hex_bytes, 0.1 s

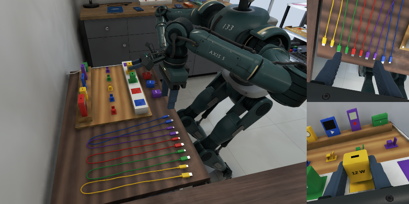R -131 544 1018, -94 25 -24, -25 1 97, 37. L 45 380 499, -9 100 -2, -25 0 97, 56. Base. Camera 614, 0 62 79, 100 0 0

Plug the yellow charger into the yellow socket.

7DB80080A800800800C0D8008008008008008007D2800800800
